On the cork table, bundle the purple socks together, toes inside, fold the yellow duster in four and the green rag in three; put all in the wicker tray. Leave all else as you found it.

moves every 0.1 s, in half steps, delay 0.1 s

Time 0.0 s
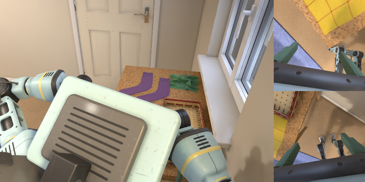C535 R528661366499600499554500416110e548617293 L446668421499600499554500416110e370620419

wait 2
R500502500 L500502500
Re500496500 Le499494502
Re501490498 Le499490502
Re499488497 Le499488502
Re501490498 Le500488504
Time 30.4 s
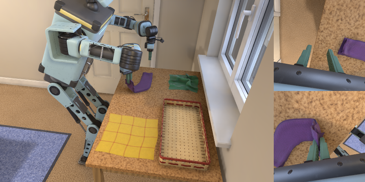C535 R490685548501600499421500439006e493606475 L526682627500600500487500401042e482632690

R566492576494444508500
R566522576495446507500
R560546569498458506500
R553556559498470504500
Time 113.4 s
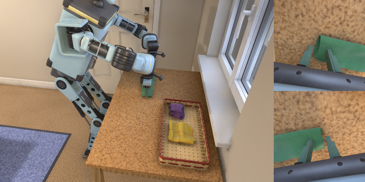C535 R517698528500600502487501401036e485606468 L527699598499600498487498401035e507644673

R498518499 L500518500
hold
hold
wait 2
R500502500 L500502500
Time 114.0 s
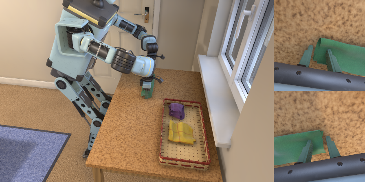C535 R517701528500600503487503401036e484609468 L527702598500600497487497401035e505645674

R500504500500498500500 L500504500
L500506500
R500504500500502500500 L500506500
R501506503500502500491 L501506498499500502491
R500506504 L500506496
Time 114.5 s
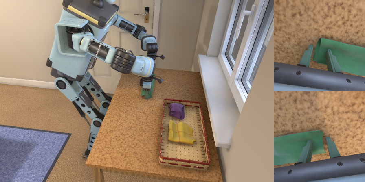C535 R517702528500600504487504401035e484609468 L527702598500600496487496401032e505646674

R501506507498500499488 L500506496502500501490
R501506507 L499506493
R499506506499500502491 L499506491502500501491
R501506509 L498506490
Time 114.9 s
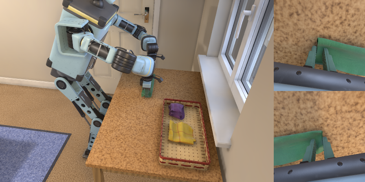C535 R518702530501600503487503401013e485609469 L526702596500600496487496401012e506646673

R501506509499500502495 L497508492500500500495
R501506509500500500495 L497506492500502500495
R499510506 L496512494
hold
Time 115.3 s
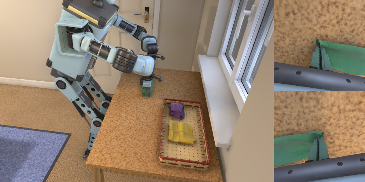C535 R518701532501600503487503401003e486609470 L526702594500600496486496401003e506646671

hold
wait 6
R503470499497500501500 L502470496504500502500
R509434495495500502500 L507434494506500501500
R520414489496500500495 L516414487
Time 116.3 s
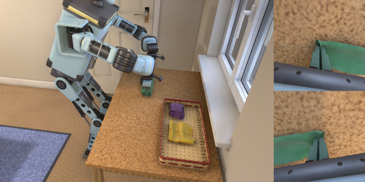C535 R518699532500600503487503401003e486608470 L526700594499600498486498401003e507645670

R525414482496500500500 L525412482503500499500
R542414472497502497500 L542414472502500496500
R560420462498502495500e487454490 L558420462501500494500e533450453
R572432453499500493500e490464493 L571432452499500493500e532450446
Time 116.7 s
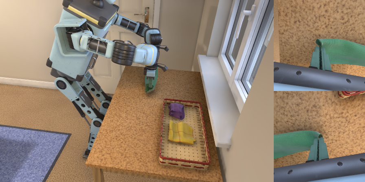C535 R524680528501600500486500401002e484598468 L533681590501600500486500401003e513637664

R581446448499500491500e492476494 L580446449499500493500
R585464443501500492500 L586464445497500492500
R592474441502500490500 L593474440495500491500
R590488441504500491500 L593486440492500492500
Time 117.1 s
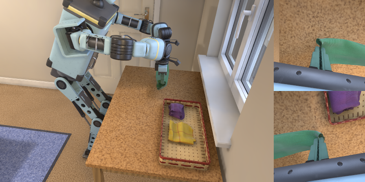C535 R541667516507600500486501401002e483592467 L550668579507600498486499401003e519627651

R587492444506502492500 L587490444491500492500
R554496464 L553496466
L518500488
R500500500499500497500
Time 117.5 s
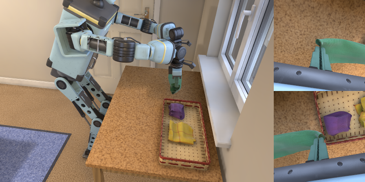C535 R558665505511599504486505401002e485595469 L567666567510599494486495401003e520622636

hold
hold
hold
L502502501
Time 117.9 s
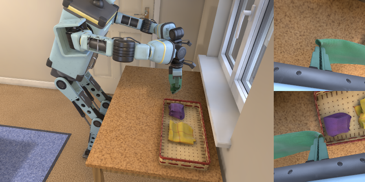C535 R558665505512599503486505401002e485595469 L567666567511599494486495401003e520622636

R499500502 L503502499
L501502498
hold
hold
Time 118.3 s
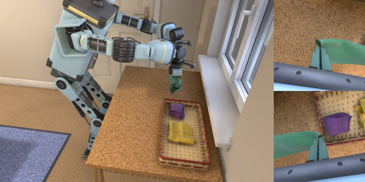C535 R558665505512599503486505401002e485595469 L567666567511599494486495401003e520622636

hold
hold
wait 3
B500499500
B501497500
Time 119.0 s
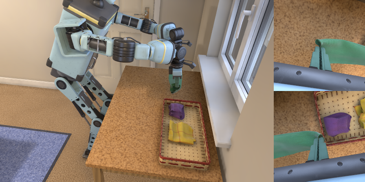C535 R558665505512599503486505401002e485595469 L567666567511599494486495401003e520622636

B501493500
B502490500
B503486500
B504483501
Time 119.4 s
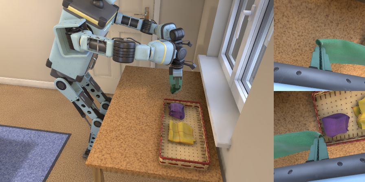C535 R558665503512599503486505401002e485595466 L567666565511599493486495401003e520622633

B504479501
B505477501
B506474500
B506472500
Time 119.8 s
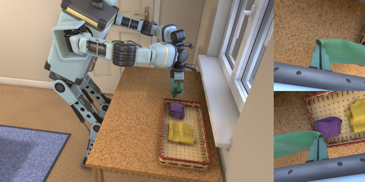C535 R559665494512599503486505401002e486595457 L568666556511599494486495401003e520622624

B506469501
B507467501
B507466501
B508464501
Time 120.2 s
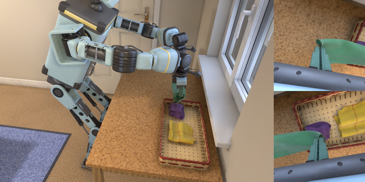C535 R560665480512599503486505401002e487595444 L569666543511599494486495401003e521622611

B508463501
B508463501
B508462501
B508462501
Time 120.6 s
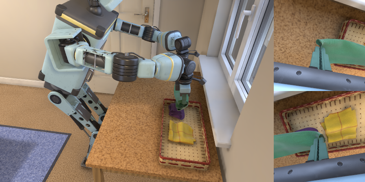C535 R561665464512599503486505401002e488595427 L570666526511599494486495401003e522622594

B508463501
B508463501
B507463501
B507465500
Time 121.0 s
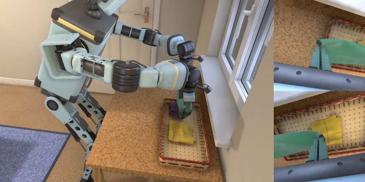C535 R563665448512599503487505401002e490595410 L571666510511599494487495401003e523622578

B507467500
B507468501
B506470501
B506472501
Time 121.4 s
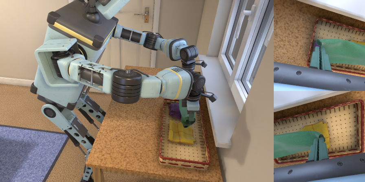C535 R564665432512599503487505401002e491595395 L572666495511599494487495401003e524622562

B505475501
B505478500
B504481500
B503485500
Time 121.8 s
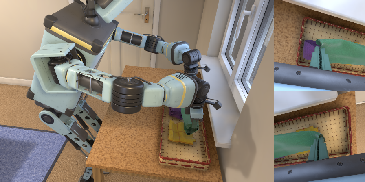C535 R565665421512599503487505401002e492595384 L573666483511599494487495401003e525622551

B502488501
B502492500
B501495500
hold
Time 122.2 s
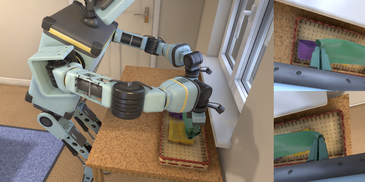C535 R565665416512599503487505401002e492595378 L573666478511599494487495401003e525622545

hold
hold
hold
R501508498 L501508498
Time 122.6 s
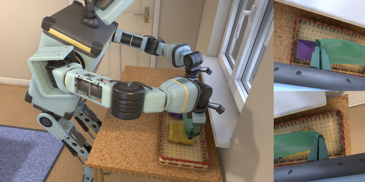C535 R565665415512599503487505401002e492595378 L573666478511599494487495401003e525622545

R505542489503500499500 L507542488498502499500
R510580482503502499500 L515578480496502500500
R510592481504502500500 L514590482495502502500
R506584485507500499500 L509584489493502501500
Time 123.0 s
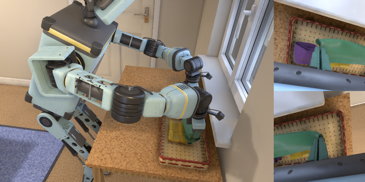C535 R566675413512599504486506401002e493600378 L575675475511599492486494401003e523626542

R501578492510500496500 L504580495489502500500
R500574496512500497500 L501574503489502500500
R500558496510500498500 L500558504489500500500
R501540498507500499512 L501542503491500501511
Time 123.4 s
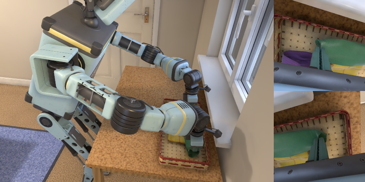C535 R567692411514598511487513402002e492611378 L576693474510598485485487402003e520634541

R501518498505500498500 L501518503
L499504502
hold
hold
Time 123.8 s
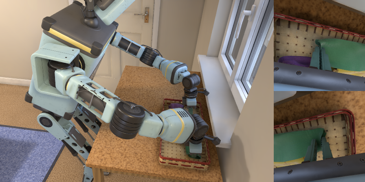C535 R567698410515598515487517402014e492615378 L576698475510598481485483403003e519637542

hold
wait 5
L500498500
hold
hold
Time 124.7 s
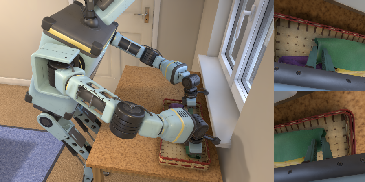C535 R567698410515598515487517402014e492615378 L576698475510598481485483403014e519637542

hold
R498474484490500502504 L503476514509500499504e510480507
R495446472481500505500e504452495 L503448528518498499500
R488418482479500508500e505436498 L495418522521498502500
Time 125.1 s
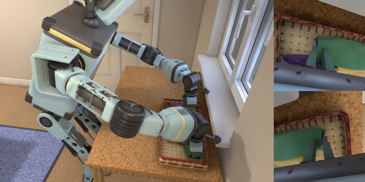C535 R567694408514599510487512402018e492614378 L576694477510598486485488402018e520636543

R481402498482500512500 L483404510518500508500
R472400505490500513500 L471400503514500508500
R456410512495500511513 L456408507508500508513
R434418522499500508500 L434418513503500508500
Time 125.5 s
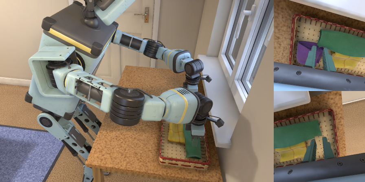C535 R561673407506600500486501401025e492600377 L572674479506600498486499401025e524626543

R414426533501500507514 L412426519501500507514e509482550
R400438540501500507500 L397438522501500507500e509468560
R390448544501500507516 L388448524499500506516e511448566
R384458548 L382460526500500504500e508444562
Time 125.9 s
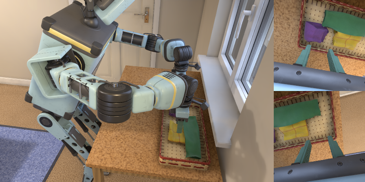C535 R542658415502600499486500401052e483590369 L552658483502600499486499401052e526620553

R389466546 L384468527500500504500e503454549
R432482527 L428482515500500504500e501476524
R478496510 L476496505e500494504
hold
